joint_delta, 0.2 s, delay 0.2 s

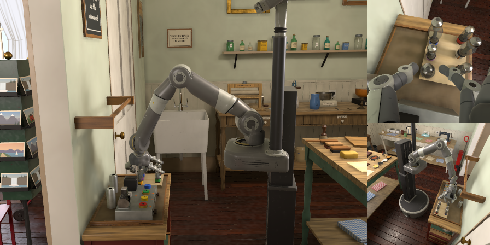R joints -11 50 -7 103 122 -44 58, 662 -118 878, 24 -61 -75, -93 -36 0, 43, tips 0 -34 176, 30 125 157, 0 32 178, -30 125 157. Torso joints 811. Base. Camera 15 1673 1540, 21 -96 -20, -98 -21 -1

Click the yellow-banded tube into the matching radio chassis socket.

R498511498497493507508501t500500500i500499500m500500500r500499500 B500500500
